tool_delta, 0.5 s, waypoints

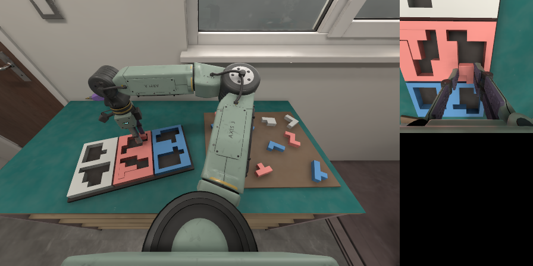R -260 442 353, 0 100 1, -28 0 96, 31. Base. Head 0 50. Camera 517, 0 77 64, 100 0 0

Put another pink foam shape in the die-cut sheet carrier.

R502502509500501500499 B500500500 E501500
